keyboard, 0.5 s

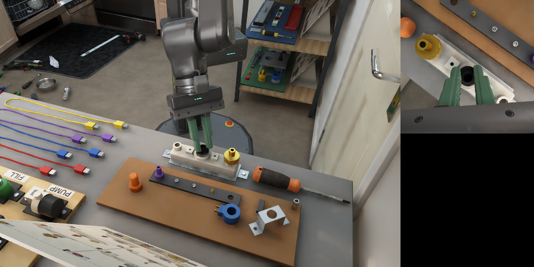R 4 461 473, 16 90 -41, -93 0 -36, 16. Camera 527, 0 67 74, 100 0 0

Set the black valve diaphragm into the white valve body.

> d1 f4 s3 i10 j4 x4
